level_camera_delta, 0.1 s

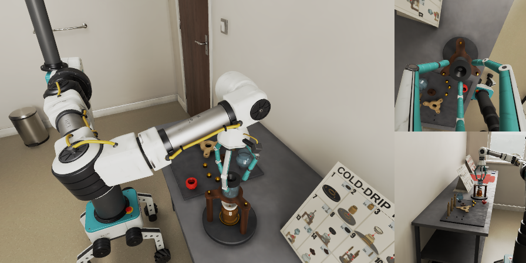R 77 526 498, 0 100 0, -100 0 -9, 67, tips 0 -39 199, 34 20 199, -35 20 199. Base. Camera 1497, -3 57 82, 100 5 0

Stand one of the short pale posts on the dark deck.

R500492501500500500506t500497501i503502500m498501500 B500500500
